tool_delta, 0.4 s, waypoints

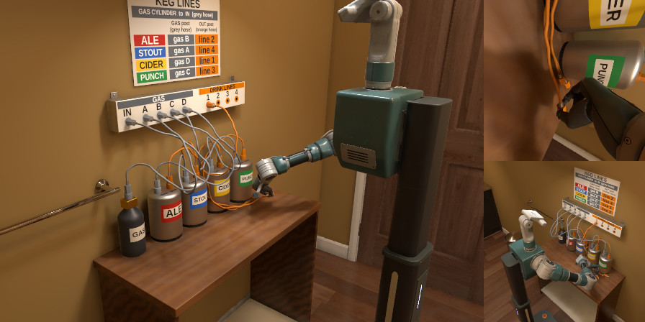R 121 674 1549, 55 71 45, -74 16 65, 4, tips 16 34 124, 15 62 124, 7 44 63, -10 42 56, -22 41 51. Base. Camera 727, 0 32 95, 100 -1 0

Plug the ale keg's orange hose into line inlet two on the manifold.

R473489462476517487496t502518493i503482494m500500498r500500500l500501499 B500500500
